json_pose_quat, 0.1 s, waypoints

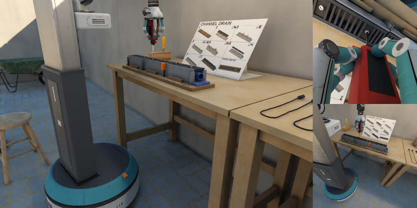R 345 -255 1069, 4 3 -100, 57 82 4, 40, tips 0 -22 145, 27 -8 145, 22 24 147, -13 26 145, -15 -13 142. Base. Camera -493 -1157 1100, 65 68 -34, 72 -69 -1
{"arm": {"position": [0.345, -0.255, 1.069], "rotation": [0.013, 0.302, 0.953, 0.018], "gripper": 0.040, "thumb": [0.000, -0.022, 0.145], "index": [0.027, -0.008, 0.145], "middle": [0.022, 0.024, 0.147], "ring": [-0.013, 0.026, 0.145], "little": [-0.015, -0.013, 0.142]}, "base": [0.000, 0.000, 0.000]}

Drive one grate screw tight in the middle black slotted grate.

{"arm": {"position": [0.344, -0.253, 1.063], "rotation": [0.016, 0.299, 0.954, 0.019], "gripper": 0.025, "thumb": [0.002, -0.012, 0.139], "index": [-0.002, 0.006, 0.126], "middle": [0.000, -0.009, 0.122], "ring": [0.006, -0.001, 0.124], "little": [-0.017, 0.012, 0.138]}, "base": [0.001, 0.000, 0.000]}
